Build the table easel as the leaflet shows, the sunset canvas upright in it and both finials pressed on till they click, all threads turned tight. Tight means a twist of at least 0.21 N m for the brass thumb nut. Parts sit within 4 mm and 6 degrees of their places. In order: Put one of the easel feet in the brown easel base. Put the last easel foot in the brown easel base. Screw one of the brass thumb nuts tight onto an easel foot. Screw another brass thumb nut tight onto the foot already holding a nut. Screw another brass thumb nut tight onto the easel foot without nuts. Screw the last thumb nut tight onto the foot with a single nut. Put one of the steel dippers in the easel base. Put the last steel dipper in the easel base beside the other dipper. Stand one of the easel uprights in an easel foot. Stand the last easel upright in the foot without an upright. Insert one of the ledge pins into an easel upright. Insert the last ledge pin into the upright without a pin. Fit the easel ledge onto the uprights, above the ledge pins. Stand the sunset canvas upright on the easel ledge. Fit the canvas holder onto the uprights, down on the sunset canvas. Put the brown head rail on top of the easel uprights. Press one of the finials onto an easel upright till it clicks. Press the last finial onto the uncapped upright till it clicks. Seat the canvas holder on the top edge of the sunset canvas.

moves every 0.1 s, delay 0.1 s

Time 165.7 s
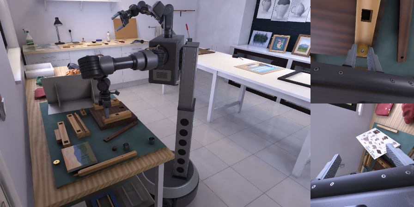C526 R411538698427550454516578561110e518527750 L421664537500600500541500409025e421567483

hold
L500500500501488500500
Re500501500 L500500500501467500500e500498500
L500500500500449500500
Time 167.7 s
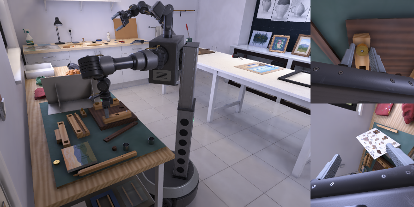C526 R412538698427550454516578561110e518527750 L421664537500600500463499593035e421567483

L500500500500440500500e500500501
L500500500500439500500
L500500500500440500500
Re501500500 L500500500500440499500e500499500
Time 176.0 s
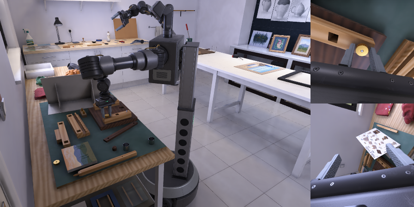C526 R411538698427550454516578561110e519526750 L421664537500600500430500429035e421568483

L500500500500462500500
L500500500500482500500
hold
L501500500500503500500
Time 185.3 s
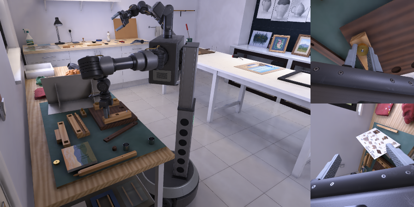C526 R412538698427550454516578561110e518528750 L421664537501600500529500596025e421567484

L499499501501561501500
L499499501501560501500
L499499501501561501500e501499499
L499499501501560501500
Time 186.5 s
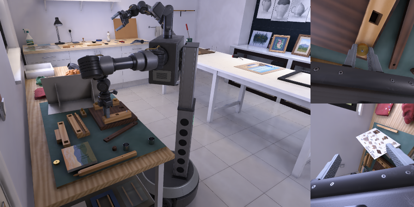C526 R411538698427550454516578561110e518528750 L421664537500600500555500416025e421567484

hold
hold
hold
L500499501501500500510
hold
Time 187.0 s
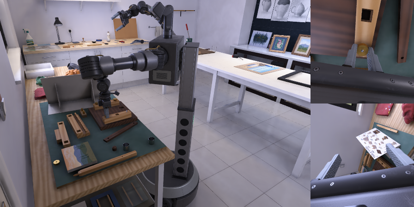C526 R411538698427550454516578561110e518528750 L421664537500600500541500409025e421568484

hold
hold
L501500499500488500500
L501500499500467500500e499498502
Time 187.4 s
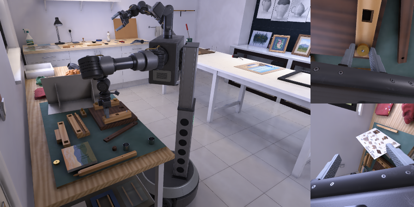C526 R412538699427550454516578561110e518528750 L421664538500600501542501409035e421567483

L500500499500449500500
L500500500500440500500
L500500500500439499500
Re500500500 L501500500500439499500e499499501
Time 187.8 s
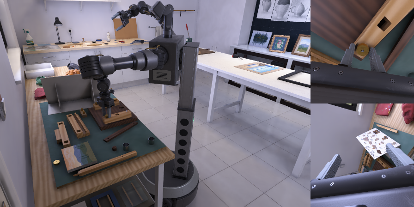C526 R412538698427550454516578561110e518527750 L421664537500600500588500452035e421567483

L500500500500439500500
L500500500500439500500
L500500500500439500500
Re500500500 L500499500500440500500e500499500
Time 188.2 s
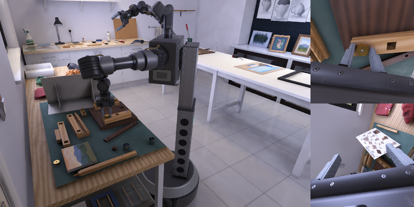C526 R411538698427550454516578561110e518527750 L421664537500600500596500530035e421567483

L500500500500439500500
L500500500500440500500
L500500500501439500500e501500499
L500499500501439500500
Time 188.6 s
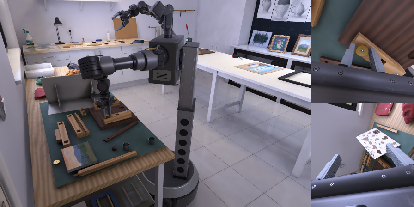C526 R411538698427550454516578561110e518527750 L421664537500600500546500589035e421568483

L500500500500440500500
L501500500500439499500e499500502
L500500500500440499500
L500500500500439499500
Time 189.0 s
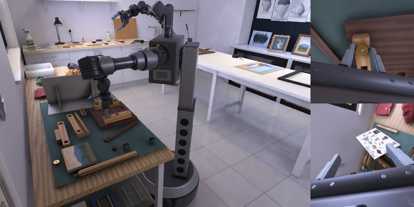C526 R412538698427550454516578561110e518527750 L421664537500600500469500595035e421568483

Re500500499 L500500500500439500500e500499500
L500500500500439500500
L500500500500439500500
L500499500500439500500
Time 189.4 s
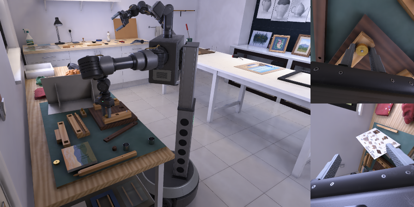C526 R412538698427550454516578561110e518527750 L421664537500600500407500536035e421568483

Re500501500 L500500500500439500500e500499500
L500500500500439500500
L500500500501439499500
L501499500501440499500e501499499
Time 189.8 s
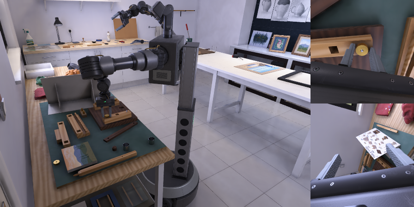C526 R411538698427550454516578561110e518527750 L421664537499600500405499467035e421568483

L501500499500451500482
L500500500500473500500
L500501500500490500500
hold
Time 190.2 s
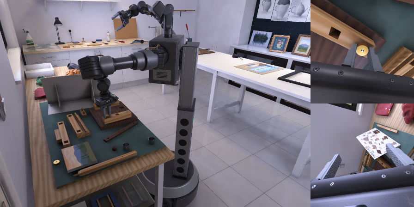C526 R412538698427550454516578561110e518527750 L421664537500600500436500424027e421568483

L500500500500512500500
L500500500500533500500
L500500500500552500500
L500500500500560500500e499498502
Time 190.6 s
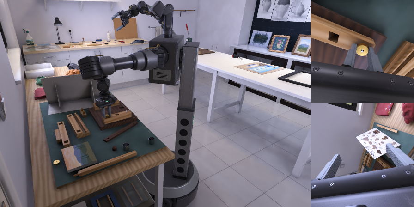C526 R411538698427550454516578561110e518527750 L421664537500600500414500450027e421568483

L500500500500561500500
L500500500500560501500
L500500500500560501500
L500500500500561501500e499500502
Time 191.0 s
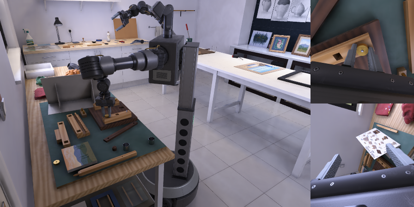C526 R411538699427550454516578561110e518527750 L421664537500600500401500517027e421568483

L500500500500561501500
L500500500500561501500
L500500500500560501500e500500500
L500500500500560501500
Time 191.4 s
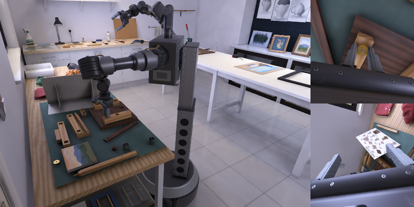C526 R411538698427550454516578561110e518527750 L421664537500600500452500588027e421568483

L500500500500560501500
L500500500500561501500e500498500
L500500500500561500500
L500500500500561500500
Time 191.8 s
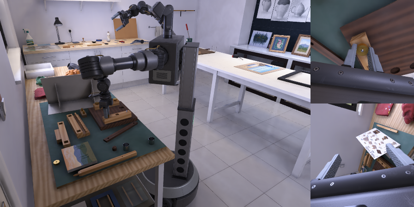C526 R412538698427550454516578561110e518528750 L421664537500600500529500596027e421567483

L500500500500560500500
L500500500500561500500e500498499
L500500500500561500500
L500500500500561501500
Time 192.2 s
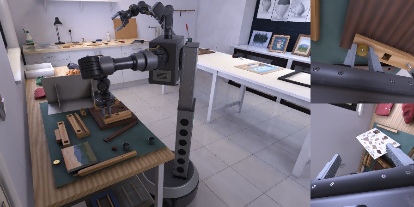C526 R412538698427550454516578561110e518527750 L421664537500600500588500547027e421567483

L500500500500561501500
L500500500500561500500e500499500
L500499500500553500500
L500499500500539500500
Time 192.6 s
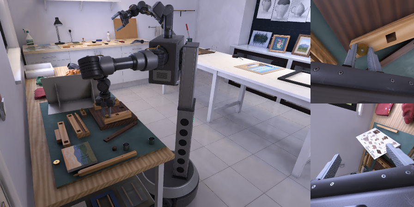C526 R412538698427550454516578561110e518528750 L421664537500600500596500473026e421567483

R500500500 L500500500500498500500
hold
hold
hold
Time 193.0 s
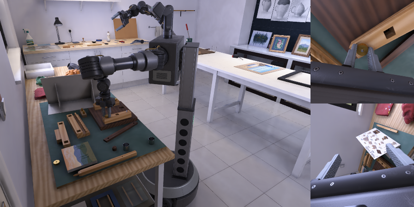C526 R412538698427550454516578561110e518528750 L421664537500600500597500475026e421568483

hold
L500500500500501500516
hold
hold
L500500500500500500500
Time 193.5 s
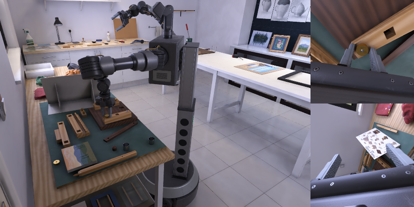C526 R411538698427550454516578561110e518528750 L421664537500600500597500475042e421568483

hold
L500496500
L500490500
L500480500
L501472500
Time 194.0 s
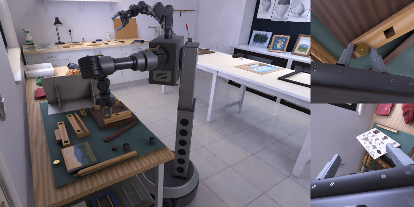C526 R411538698427550454516578561110e518528750 L421662537500600500597500475041e422566483

L501472500
L501478499e504483497
L500487499
hold
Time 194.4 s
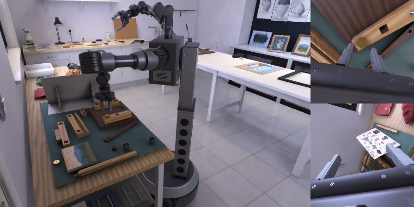C526 R412538699427550454516578561110e518528750 L421652537500600500597500475041e423560481

hold
L500500500
hold
L500500500500498500512
L498500497500493500500
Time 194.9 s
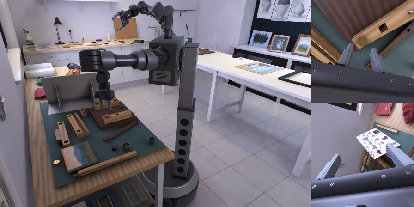C526 R411538698427550454516578561110e518528750 L421652537500600500597500475041e423559482

L496501492500486500500
L493502486500477500500
L491503481500468500500
L489504478500462500500
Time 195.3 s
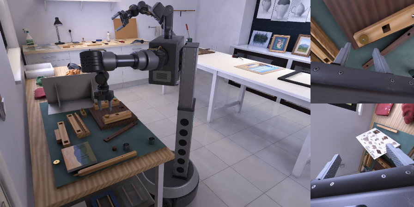C526 R411538699427550454516578561110e518528750 L419652534500600500600500496053e426560477

L489504476500460500500e516503481
L488504476500459500500e515502484
L488503476500459500500e515502485
L488504477500459500500e514504486
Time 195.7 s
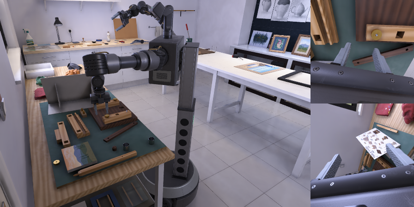C526 R411538698427550454516578561110e518528750 L415654525500600500588500547053e432562471

L488503477500459500500
L488504476500459500500
L489504476500459500500
L489504476500459500500
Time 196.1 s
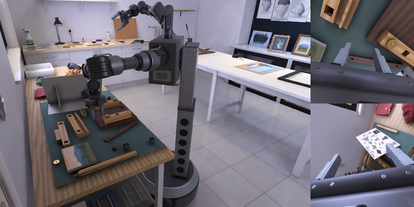C526 R411538698427550454516578561110e518528750 L410655516500600500552499586053e438564466

L488503477500459500500
L488503477500459500500
L488503477500459500500e509501493
L489504476499459500500e507500495
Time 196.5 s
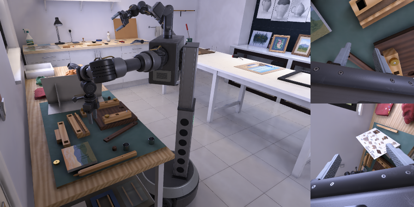C526 R411538698427550454516578561110e518528750 L406656507500600501500499600053e442566463

L488504476499459500500
L488503477500459500500
L489503477500459500500
L489503477500460500500
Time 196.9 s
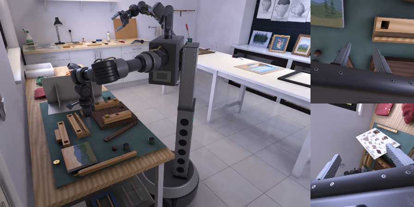C526 R411538699427550454516578561110e518528750 L402658498500600501448500585053e444567461

L489504476500460500500
L488504477500459500500
L488504477500459500500e501499500
L488503477499459500500e500499499
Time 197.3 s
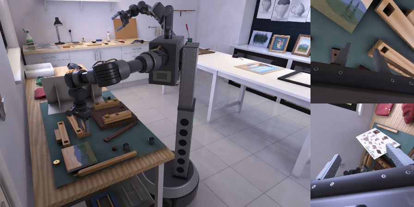C526 R412538698427550454516578561110e518528750 L397659489500600501411500546053e445568460

L488503476499459500500e499501500
L489504477500459500500e500504500
L489504477500459500500e498502502
L488504476500460500500
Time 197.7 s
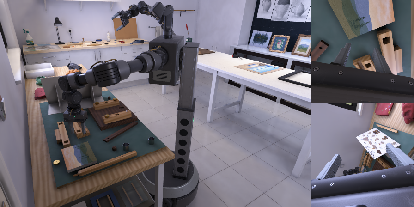C526 R411538698427550454516578561110e518528750 L393661480500600501400500494053e445568460

L488503476500460500500
L489503477500459500500
L489503477499459500500
L488503477499459500500
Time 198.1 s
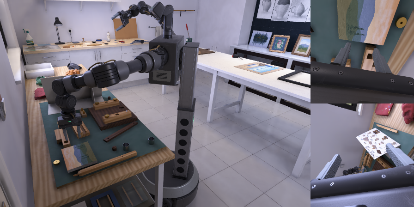C526 R411538698427550454516578561110e518528750 L389662471500600501417500444053e443570461

L488504476500459500500
L488504476500459500500
L489504476500459500500
L488503477500459500500
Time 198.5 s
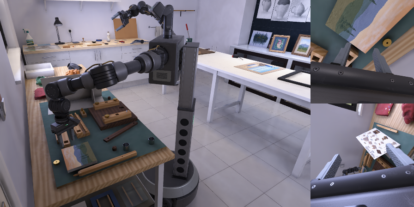C526 R411538698427550454516578561110e518528750 L385663464500600500452501412053e441571463

L489503477500459500500e487504511
L488504477499459500500
L488504477499460500500
L489507478499462500500
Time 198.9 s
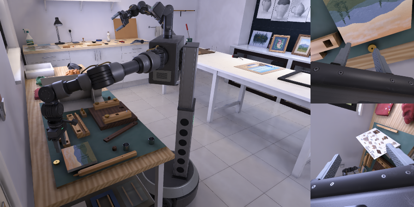C526 R412538698427550454516578561110e518528750 L380665454501600500511500401053e434575469

L491511481500467501500
L493519486500476501500
L496524491500485500500
L498523496e487521519
